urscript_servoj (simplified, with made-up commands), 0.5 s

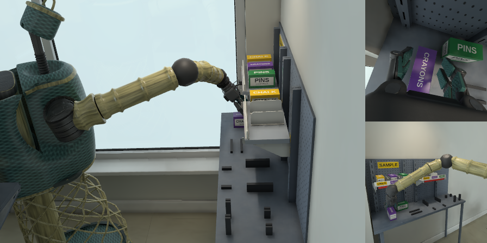R joints 106 12 51 73 77 63 100, 999 -64 866, 50 -31 -81, -52 -85 0, 70. Torso joints 591. Base. Camera -29 -1779 1898, 32 82 -48, 91 -40 -9
servoj([1.8483, 0.2025, 0.8904, 1.2718, 1.3504, 1.0953, 1.7400])
rq_move(96)
set_torso([0.591])
set_base([0.000, 0.000, 0.0000])

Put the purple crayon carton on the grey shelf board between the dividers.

servoj([1.8093, 0.1959, 0.8768, 1.2479, 1.3264, 1.0648, 1.7467])
set_base([0.000, 0.000, -0.0005])
